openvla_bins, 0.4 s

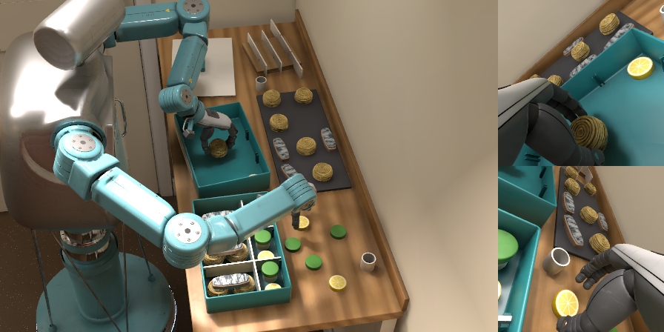R 131 124 1765, 0 70 71, 35 -67 66, 54, tips 15 12 124, 21 81 125, 4 81 125. L -84 -54 1924, 0 70 71, -91 29 -29, 47, tips 15 -14 125, 21 -76 126, 4 -77 126. Base. Camera 1386, 0 -70 -71

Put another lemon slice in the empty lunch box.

128 140 141 128 129 129 142 128 128 128 128 128 128 128 128 128 129 137 139 128 128 128 87 128 128 128 128 128 128 128 128 128 128 128 128
